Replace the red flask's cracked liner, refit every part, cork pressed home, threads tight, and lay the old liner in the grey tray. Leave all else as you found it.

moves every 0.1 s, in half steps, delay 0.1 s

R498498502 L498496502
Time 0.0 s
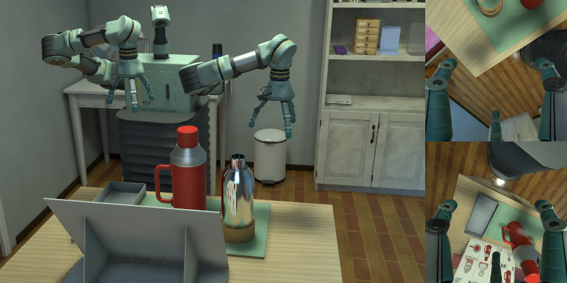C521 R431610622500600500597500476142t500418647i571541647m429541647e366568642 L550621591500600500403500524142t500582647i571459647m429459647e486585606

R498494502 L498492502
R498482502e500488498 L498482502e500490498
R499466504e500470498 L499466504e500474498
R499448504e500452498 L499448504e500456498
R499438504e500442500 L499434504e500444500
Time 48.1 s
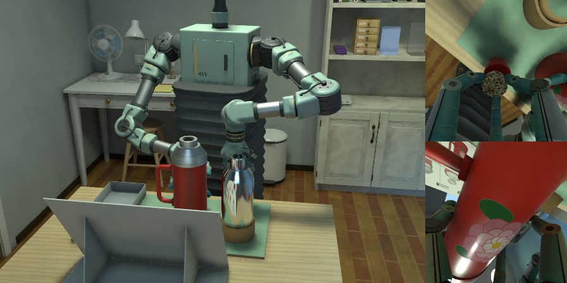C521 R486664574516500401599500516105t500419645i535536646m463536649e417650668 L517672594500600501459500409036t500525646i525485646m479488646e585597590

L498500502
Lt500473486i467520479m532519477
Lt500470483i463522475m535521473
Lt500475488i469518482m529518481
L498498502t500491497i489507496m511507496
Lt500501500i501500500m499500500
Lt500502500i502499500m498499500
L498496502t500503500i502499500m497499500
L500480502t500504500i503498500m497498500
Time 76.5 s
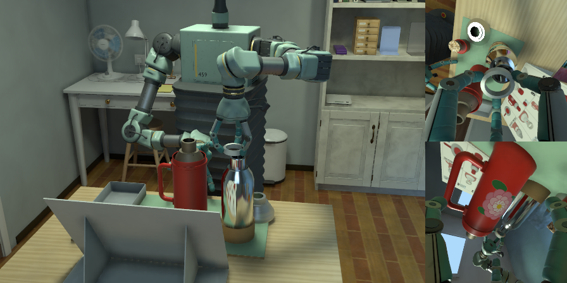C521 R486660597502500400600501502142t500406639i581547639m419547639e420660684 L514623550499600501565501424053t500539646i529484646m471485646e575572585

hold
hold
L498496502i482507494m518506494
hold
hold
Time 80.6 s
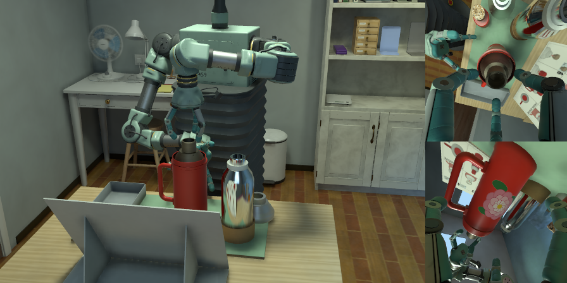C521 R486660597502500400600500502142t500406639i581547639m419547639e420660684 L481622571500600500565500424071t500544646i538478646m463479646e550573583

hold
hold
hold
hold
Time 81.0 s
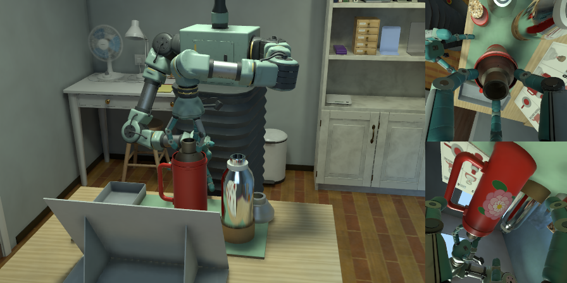C521 R486660597502500400600500502142t500406639i581547639m419547639e420660684 L481628571500600500565500424071t500544646i538478646m463479646e550577583

Rt500505504i494497505m504497504 Lt500493500i494504500m506503500
R500496502i491495506 L500496502t500489500i490506500m510506500
Rt500505503i496498503m505497503 Lt500489500i490506500m510506500
Rt500505503i495497503m506496504 Lt500489500i489506500m510506500
Rt500505502m505497503 Lt500489500i490506500m510506500
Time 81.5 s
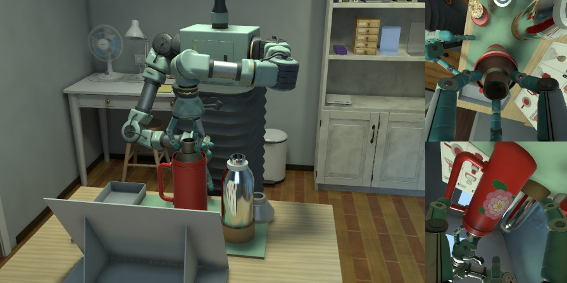C521 R486660597502500400600500502142t500411643i575543644m422545643e420660684 L481628571500600500565500424053t500535646i530483647m470483646e550577583

R498494502 Lt500489500i490506500m510506500
R494486501500496500500i496498502m504498502 Lt500497500i499500499m501500499
R490472500500490500500t500509503i486492505m514492505 L501496504t500492496i486508493m514508493
R481448498500480500500t500499500i498499501m503498502 L500492502t500482491i474515485m526515485
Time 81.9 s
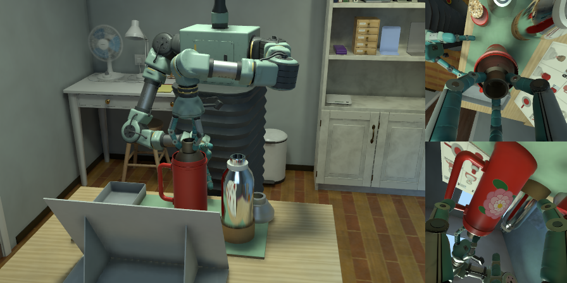C521 R486659597502500400600500502142t500416645i573542645m427542646e420660684 L481628571500600500565500424041t500527647i525486648m474485648e550577583

R473426497500474500500t500499500i503502499m497502499 L498478502t500475487i466519478m534519478
R467408499500468500500e399422466 L498452502i467517480m533518480
R465402499500466500500e393408465 L499424504m532518480
R465402499500464500500e393396465 L501396504
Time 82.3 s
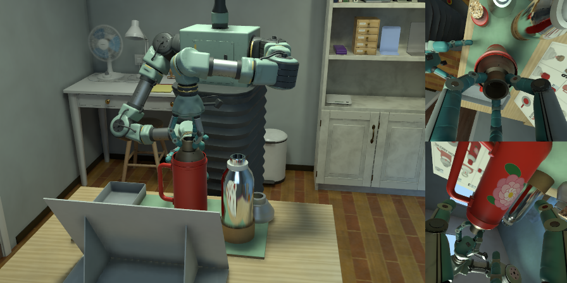C521 R482649597515500401599500515142t500417646i571541646m429541647e408652681 L481626571500600500565500424038t500526646i524488646m476486646e550575583

R465402499498466500500e398392472 L501380504t500477489
R467402499500466500500 L503372504
R467400497500466500500 L501370504
R467400497500464500500 L503370504
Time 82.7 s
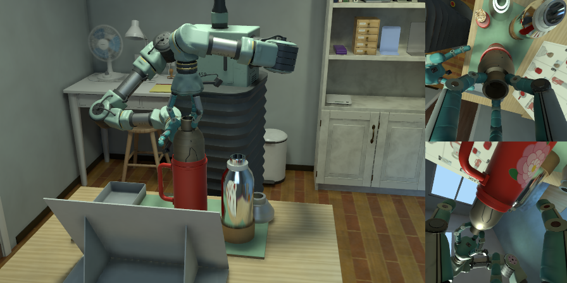C521 R477635596532500405595500532142t500416646i572542646m427542646e391635676 L481610571500600500565500424038t500526645i524487646m476486646e549563585

R466400495500464500500 L501370504
R473402489500466500500 L503370504
R483408479500468500500e454390493 L503374504
R508432462498476500500e485422466 L503396504i467515480
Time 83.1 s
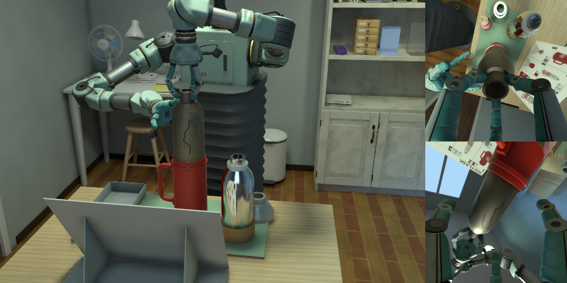C521 R471617595553501415585500553142t500416646i572542646m427542646e377614676 L481586571500600500565500424038t500526645i524487646m476486646e546547589

R533458442500484500500 L502422502
R553480432 L502456502
R560490426500498500500
R556496435 L504492501
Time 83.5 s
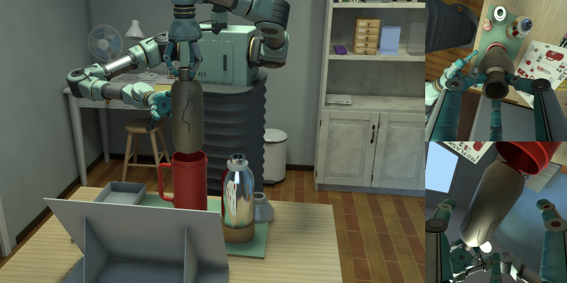C521 R475608587562500422578500562142t500416646i572542646m427542646e377604668 L481572572500600500565500424038t500526645i524487646m476486646e543536594

R550496447
R537496462
R525496474
R514496487
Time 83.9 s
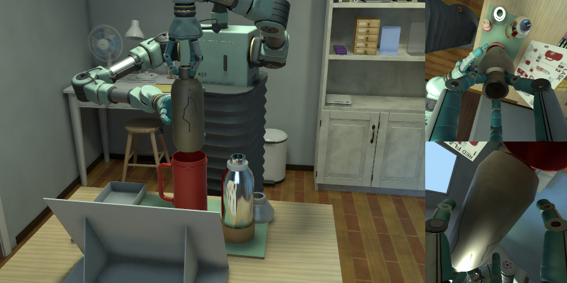C521 R483608577563500422578500563142t500416646i572542646m427542646e385605657 L481572571500600500565500424038t500526645i524487646m476486646e543536595

hold
hold
hold
Rt500506501i496497501m505497501
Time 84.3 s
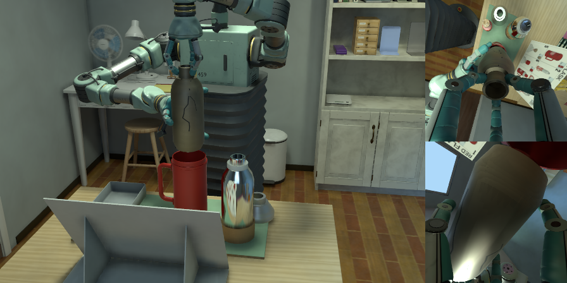C521 R485608575562500422578500562142t500416646i572542646m427542646e387605655 L481572571500600500565500424038t500526645i524487646m476486646e543536595

Rt500507501i495497501m506496501
Ri496498501
Rt500504500i496497500m504498500 Li466515480m533517480
Rt500503500i496498500m503498500
Ri496498500m503498500
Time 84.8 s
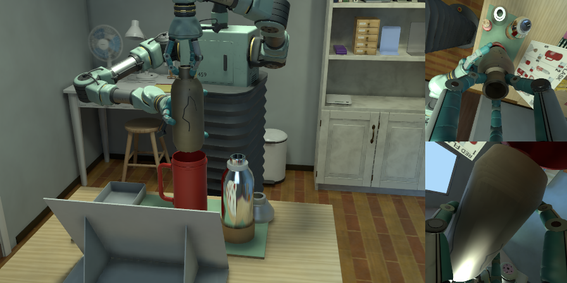C521 R485608575562500422578500562136t500424647i566538647m434538647e387605655 L481572571500600500565500424038t500526645i523486646m476486646e543536595

Rt500503500i496498500m503498500
Rt500503500i496498500m503498500
Rt500498500i497498500m503499500
Ri497498500m503499500
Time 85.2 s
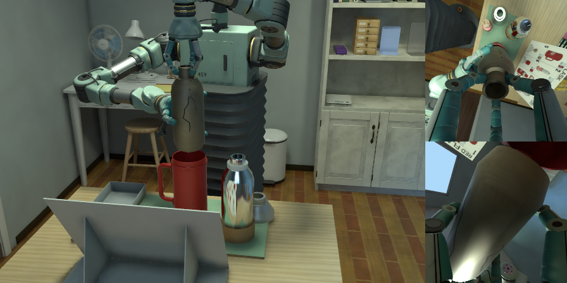C521 R485608575562500422578500562128t500427647i561536647m438535647e387605655 L481572571500600500565500424038t500526645i523486646m476486646e543536595

Ri497498500m503499500
Ri497498500m503498500
Ri496498500
Ri496498500m503498500
Ri496498500
Ri496497500m503498500
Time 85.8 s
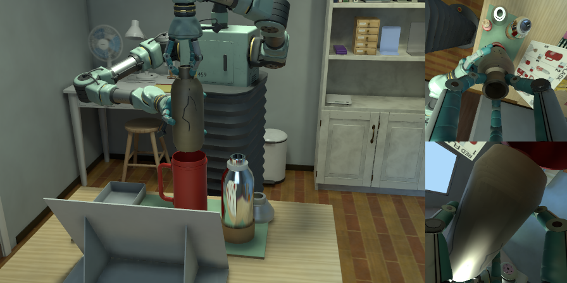C521 R485608575562500422578500562122t500423647i556533647m443533647e387605655 L481572571500600500565500424038t500526645i523486646m476486646e543536595

Ri496497500m503498500
Ri501500500m503498500
Rm503498500
Rm504497500
hold
Rm504497500
Rm504497500 Lm534517479
hold
Rm504496500
Rm504496500
Rm504496500
Rm504496500
Rt500512502i493496501m507495501
Rt500522502i481489500m518488499
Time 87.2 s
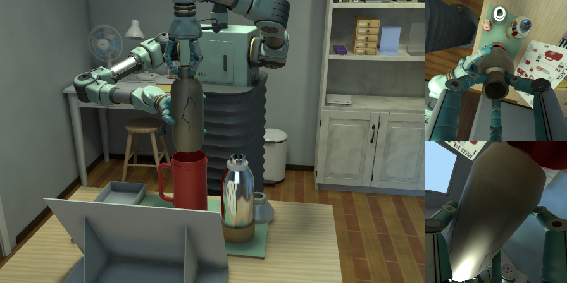C521 R485608575562500422578500562119t500422646i555532647m449531646e387605655 L481572571500600500565500424038t500526645i523486646m476486646e543536595

Rt500531501i470483497m529481496
Rt500530501i471481496m530479495
Rt500530501i478480497m523479496
Rt500529502i487480498m516478497
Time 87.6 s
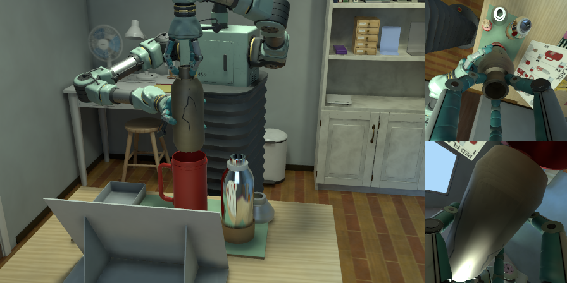C521 R485608575562500422578500562099t500427646i539532647m462532646e387605655 L481572571500600500565500424038t500526645i524486646m476485646e543536595

Ri484482497m518480496
Lt500478489i465515479
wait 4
R503498504
hold
hold
Lt500489496i481508492m518510492
Lt500499500i499500500m501500500
Lt500501500i501499500m499499500
L503492504t500502500i502499500m498499500
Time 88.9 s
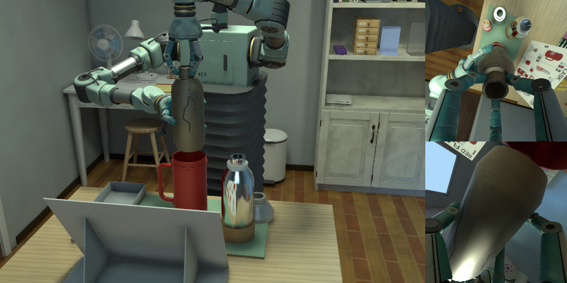C521 R485608575562500422578500562098t500427646i538532647m464532646e387605655 L481572571500600500565500424039t500526646i525486647m476485646e543536595

L503478504t500503499i502498499m497499499
L503462504t500509500i507496500m493497500
L506444501t500515500i512493499m489494500
R498494502i485481497m514478496 L513438495t500512501i510494500m491495500
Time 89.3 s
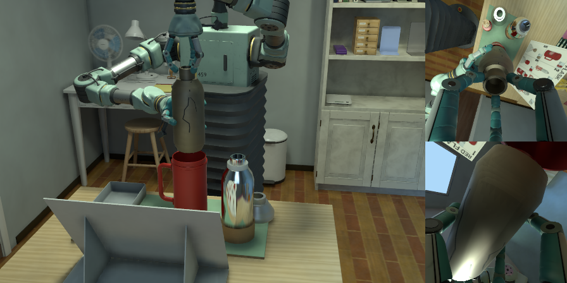C521 R485608575562500422578500562097t500427646i538532647m465533646e387605655 L481569571500600500565500424048t500531645i528484647m472483646e543534596

R485494505505502503500 L537450480i506497500m494497500
R465492509511506504500 L564470464
R433488514524510507500 L595494444
R406488518533514510500 L618512429
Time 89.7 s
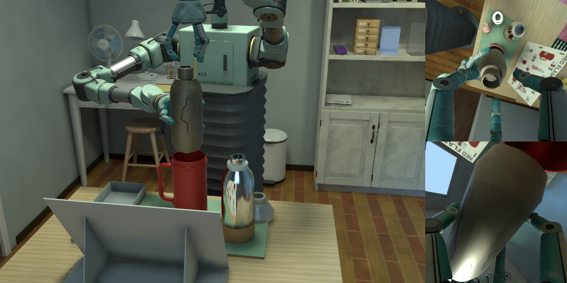C521 R482608575561503421579499561097t500427646i538532647m465533646e385602656 L485561568500600500565500424069t500542646i537478647m464479646e543528600

R386484520539518512500m513477496e440352553 L629542422
R378486523543518511500 L627574423
R380494523548520513500 L609612435e589586457
R386508520550520514500 L586640450e582604454
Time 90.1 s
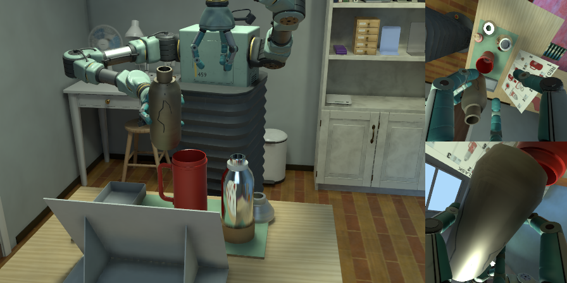C521 R465607578554523419584491553097t500427646i538532647m465533646e376581664 L505566555500600500565501424069t500542646i538479647m463479646e558532596

R399526517554522515500m513476496 L553654471e567614458
R413546512557524517500 L530660486
R426564509557526517500e554380475 L512660498
R438578507557526519500e562408454 L505658503
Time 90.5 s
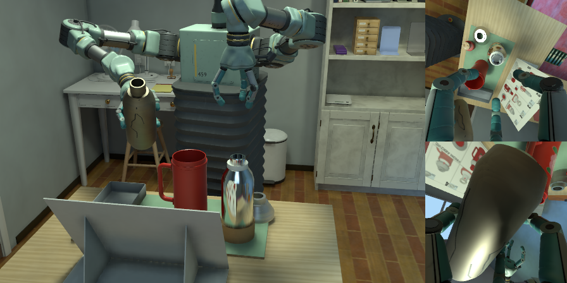C521 R447612581541551424591483539097t500427646i537532647m465532646e375556671 L516591548500600500565500424069t500542646i538479647m463479646e571550589

R448588505559526518500t500529502m512475496e567440437 L501654504
R456594503559526518500e565468427 L501642504
R460596502559526516500e556502423 L501616504
R462600502559524516500e543538424 L501582504
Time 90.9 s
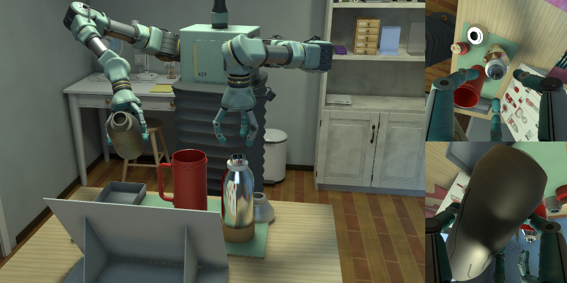C521 R436627582525577441597483518097t500427646i537531647m465532647e384544664 L517618548500600500565500424069t500542646i538479647m463479646e576567586

R464600503559524516500e532570426 L499544504
R464602505559524516500e528596427 L499518504
R462600506558524515500i488481497m513476495e528612429
R462596506556524515500e539608431
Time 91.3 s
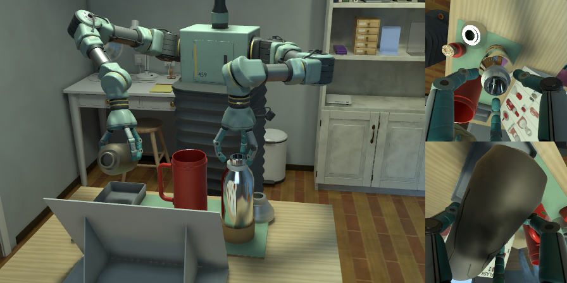C521 R430643582512593465599488502097t500427646i537531647m464531647e390553652 L517629548500600500565500424069t500542646i538479647m463479646e577574586

R470578504547520511500e543588440
R480556504535514509500e538568455
R491530504518508507500
hold
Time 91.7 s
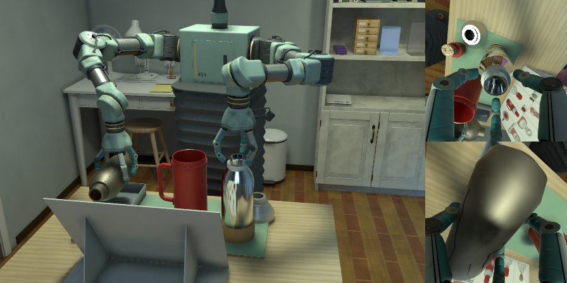C521 R424660583502600495599497486097t500427646i537531647m464531647e395568642 L517629548500600500565500424069t500542646i538479647m463479646e577574586

R499500504
hold
Ri488480497m513475495
hold
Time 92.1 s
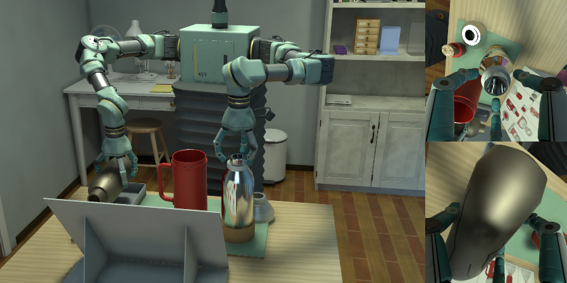C521 R423663584500600500599500484097t500427646i537531647m464531647e396570641 L517629548500600500565500424069t500542646i538479647m463479646e577574586

hold
hold
R498494502
R496494503
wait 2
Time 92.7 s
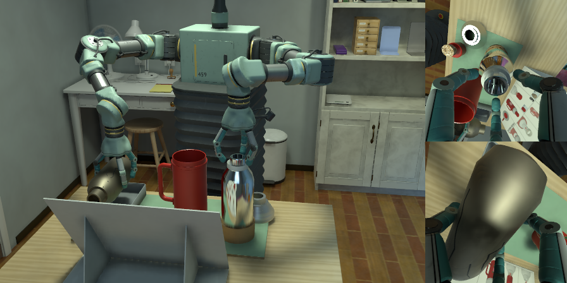C521 R422663583500600500599500484097t500427646i536531647m464531647e396570641 L517629548500600500565500424069t500542646i538479647m463479646e577574586

hold
Rt500533501i486478495m516472493 Lt500496500i496502500m503502500
Rt500536501i483476494m519471492 Lt500495500m504502500
Ri482476494 Li496502500m504502500
Ri483476494m520471491 Lt500495500i496502500m504502500
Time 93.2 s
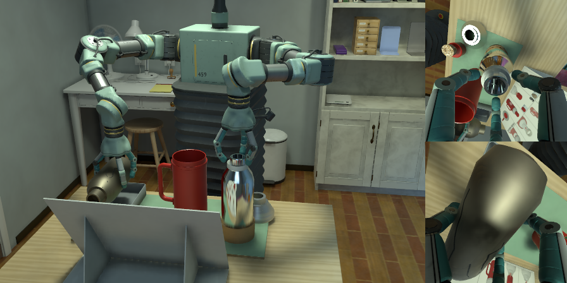C521 R422663583500600500599500484096t500426645i536531647m464531647e396570641 L517629548500600500565500424065t500540646i535480647m465480646e577574586

Lt500495500i496502500m504503500
Li496503500m504503500
Lt500496500i496503500m504503500
Lt500496500i496503500m504502500
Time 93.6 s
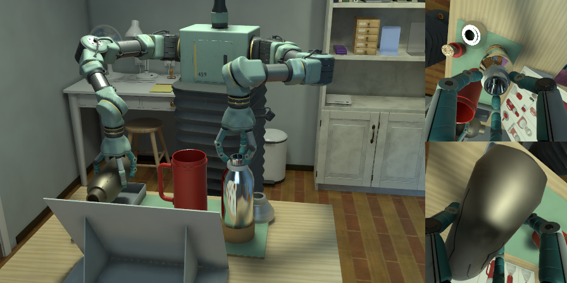C521 R422663583500600500599500484096t500426645i536531647m464531647e396570641 L517629548500600500565500424053t500534646i531482647m470483646e577574586

Lt500496500i495502500m504502500
Lt500496500i495502500m504502500
Lt500496500i495502500m504502500
Ri484475495m519471492 Lt500496500i496503500m504502500
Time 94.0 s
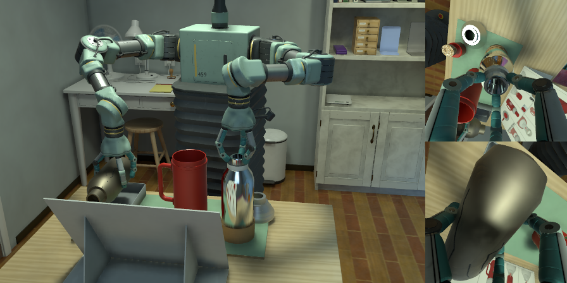C521 R422663583500600500599500484096t500426645i536531647m464531647e396570641 L517629548500600500565500424043t500529646i525485647m474485647e577574586

Lt500501500i498501500m499500500
Lt500491497i488507495m512507495
Lt500481492i476514487m524514487
Lt500475488i471517482m531517482
R501498504 L501494504t500474487i469518480m532518480
R503504504 L501482504
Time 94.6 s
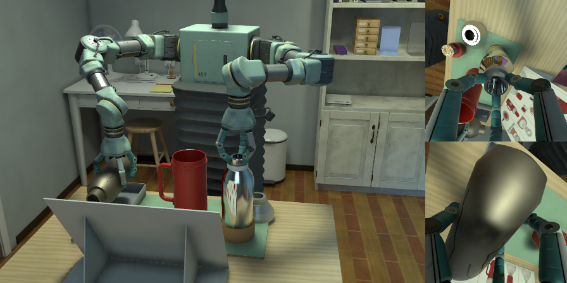C521 R422663583500600500599500484096t500426645i536531647m464531647e396570641 L517629548500600500565500424037t500526646i523487646m476486646e577574586

R503512504 L501466504
R503524504 L500438502
R501534504 L499414504
R501544504t500537502i485475495 L499390504
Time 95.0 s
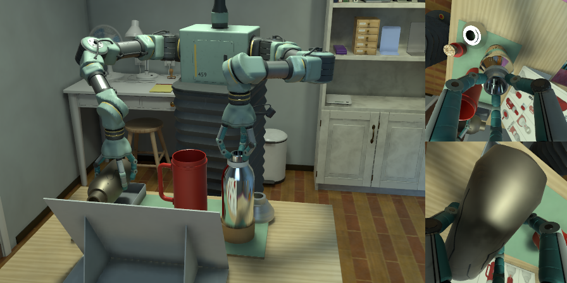C521 R422664583500600500599500484096t500426645i536531647m464531647e397572641 L517626548500600500565500424037t500526646i523487646m476486646e577572586

R499546504 L499380504
R499540504 L499376504
R501532504 L499376504
R501526504 L499376504
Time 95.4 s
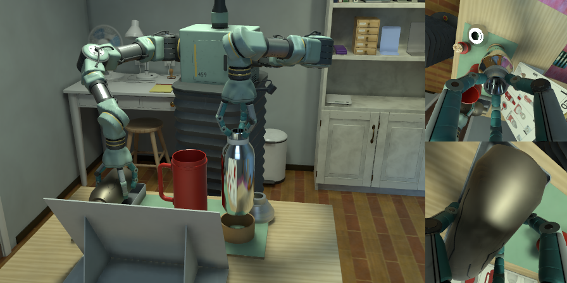C521 R422673583500600500599500484096t500426645i536531647m464531647e397578640 L517607548500600500565500424037t500526646i523487646m476486646e575560587

R501522504 L499376504
R501516504 L501378504
R500510502t500537501i486475495m518471492 L499380506
L492392510
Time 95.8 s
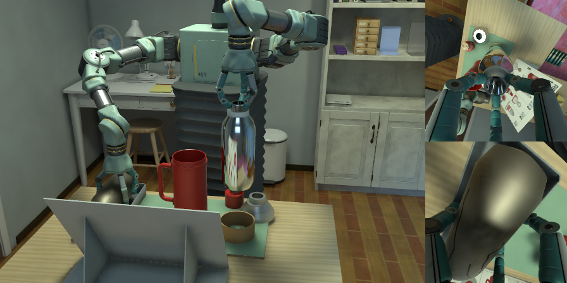C521 R423678583500600500599500484096t500426645i536531647m464531647e398582639 L517587548500600500565501424037t500526646i523487646m476486646e571547590

L479412519
L457440531
L438464546
L420482555
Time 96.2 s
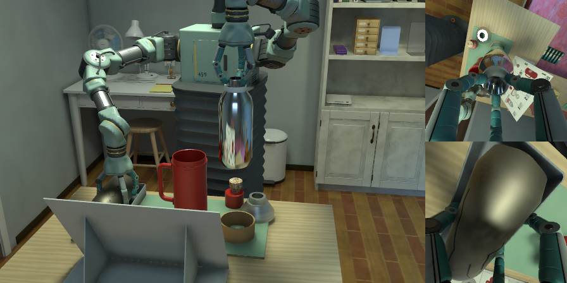C521 R423679583500600500599500484096t500426645i536531647m464531647e398582639 L514572550500600500565500424037t500526646i523487646m476486646e564536594

L409492564
L404496567
Ri487474495m518470492 L402496569
L406496567
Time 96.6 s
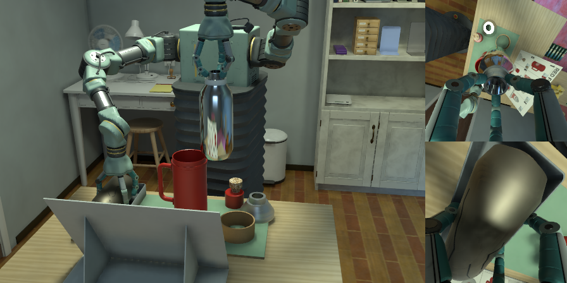C521 R423679583500600500599500484096t500426645i536531647m464531647e398582639 L500570559500600500565500424037t500526646i523487646m476486646e556534595

L413496563e427510501
L431496549e437510501
L450496537
L474496522
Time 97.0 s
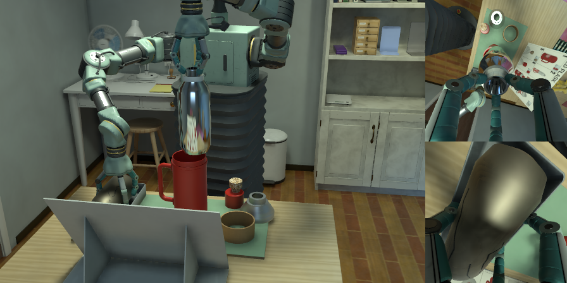C521 R422679583500600500599500484096t500426645i536530647m465531647e398582639 L484570569500600500565500424037t500526646i523487646m476486646e546535595

hold
hold
hold
hold
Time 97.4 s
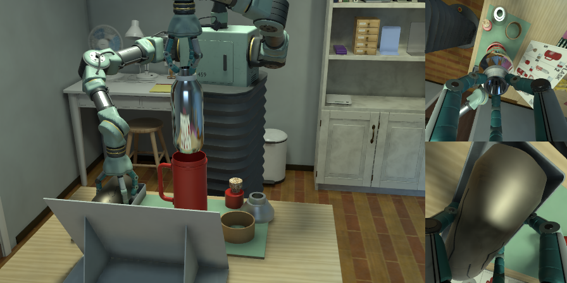C521 R422679583500600500599500484096t500426645i536530647m465530647e398582639 L481570571500600500565500424037t500526646i523487646m476486646e543535595

hold
Rt499538501i488475495
R503494504
hold
hold
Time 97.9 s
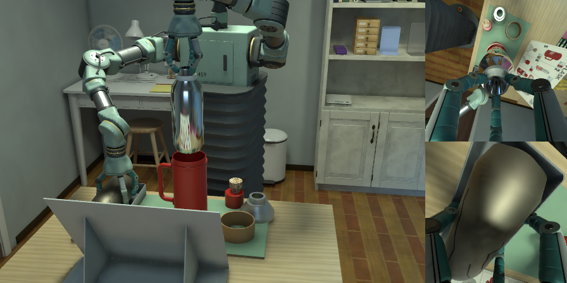C521 R422679583500600500599500484096t500426645i537530647m465531647e398582639 L481570571500600500565500424037t500526646i523487646m476486646e543535595

hold
Rt499529503i488484497m516478494 L503500504
R501494504t500510502i497494500m505493499 L505506505
Rt500499500i501500500m499500500 L505520505
Rt500498500i502501500m498501500 L505534505
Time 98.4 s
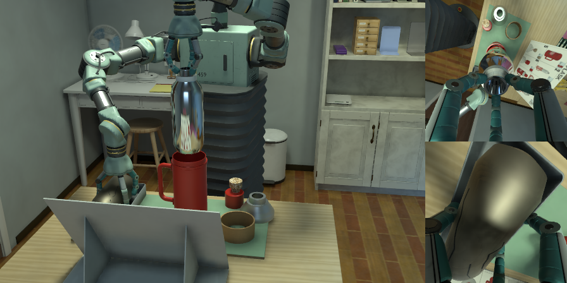C521 R423679583500600500599500484097t500426645i537531647m465531647e398582639 L481571571500600500565500424037t500526646i523487646m476486646e543536595

Rt500497500i503501500m497501500 L503546504
R502492502t500497500i504501500m496501500 L503556504
R503480504t500494500i518505500m480505500 L502570502
R503462504t500494501i525508500m473507500e502476498 L503584504
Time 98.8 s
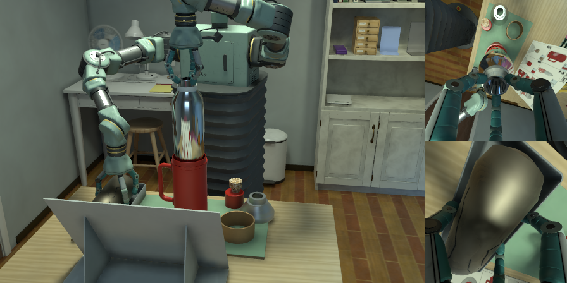C521 R423678583500600499599500484103t500422645i540532647m462533647e398582639 L481578571500600500565500424037t500526646i523487646m476486646e545541592

R501430504t500497501i524507499m474507500e496454503 L503594504
R497402505498500500500m485504499e490434510 L501598504
R491376506488500500500t500503501i506501499m494501499 L501598504
R484366510476498501500t500505501 L501596504
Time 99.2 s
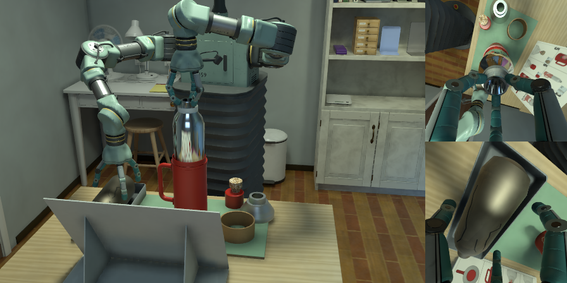C521 R422667584499600499599500484142t500417646i566540647m434540647e397575640 L481596571500600500565500424037t500526646i523487646m476486646e548553587

R491382516460496502500i501499500m499499500 L501596506t500476488m531519481
R506408521446494505500e440448574 L501596504
R528442525438494505500e439492570 L501590504
R542468526434494506500 L502580502
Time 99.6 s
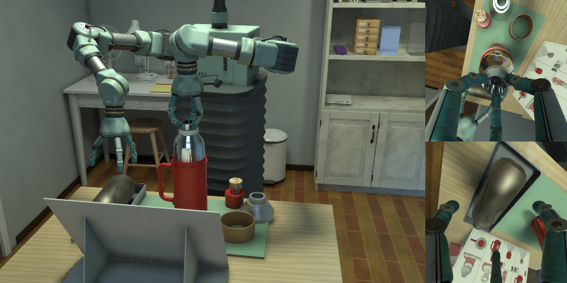C521 R421648585497597475599499486140t500422647i567539647m433539647e388560651 L481613571500600500565500424037t500526646i522487646m476486646e549565584

R554488526431492504500 L502560502
R560498524431492504500 L502542502
R564504523429492502500 L502526502
R564508523429494502500 L503516504
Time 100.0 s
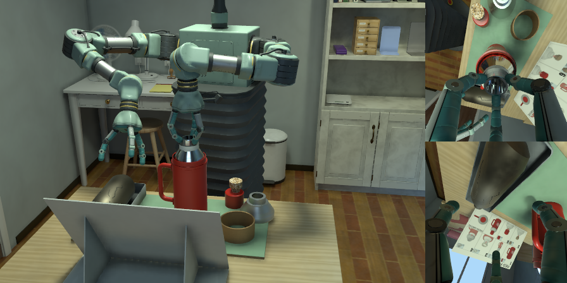C521 R429646588496580440600498491140t500422647i567539647m433539647e380567659 L481624571500600500565500424037t500526646i522487646m476487646e550573583

R566510523429494502500
R568512523429494502500
R574516523429492504500
R583520524429494504500e549664498
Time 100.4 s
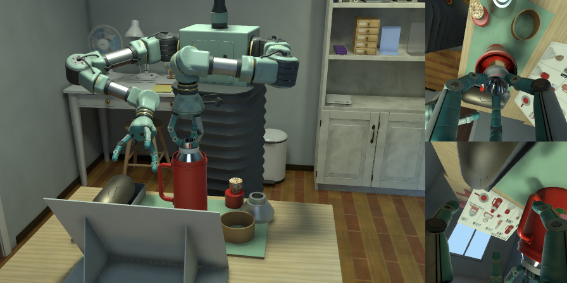C521 R440647591498550414600497496140t500422647i567539647m433539647e378589661 L481626571500600500565500424037t500526646i522487646m476487646e550575583

R599524524432494506500e571660489
R614528526438494505500e592652481
R626532525450496504500e606638478
R632534524466496503500e614620476
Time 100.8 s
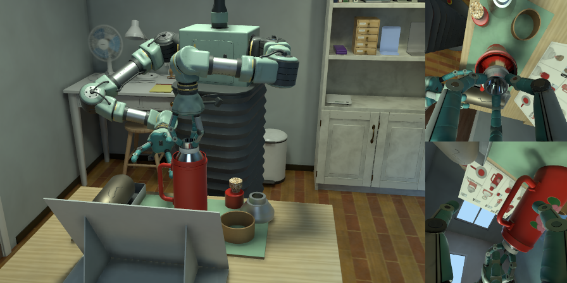C521 R456650594501515401600499500140t500422647i567539647m433539647e388616660 L481626571500600500565500424037t500526646i522487646m476487646e550575583

R633530521478498501500e618600476
R628528518486498501500e614582478
R605524515e597560484
R578516510496500501500
